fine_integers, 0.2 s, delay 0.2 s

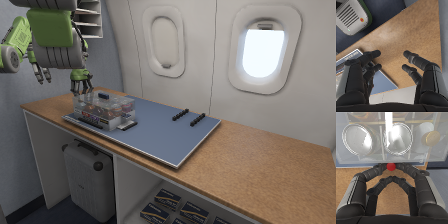R 438 253 99, 0 0 -100, -100 -1 0, 14, tips 18 -16 146, 18 14 146, -18 6 146, -18 -4 146. L 362 444 171, 15 -9 -98, 50 87 0, 49, tips 19 32 146, 18 -33 146, -18 -33 146, -18 33 146. Base. Camera -151 -629 435, 79 48 -38, 54 -84 5
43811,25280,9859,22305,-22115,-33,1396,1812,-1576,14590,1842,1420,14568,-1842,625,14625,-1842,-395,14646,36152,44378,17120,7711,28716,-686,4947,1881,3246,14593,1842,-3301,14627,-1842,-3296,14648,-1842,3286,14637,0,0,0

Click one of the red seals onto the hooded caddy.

43754,25278,9691,22289,-22116,-35,1725,1808,-1710,14596,1842,1640,14596,-1842,869,14672,-1842,-628,14679,36150,44366,17126,7711,28716,-685,4974,1880,3287,14594,1842,-3265,14627,-1842,-3313,14645,-1842,3253,14635,15,2,-3
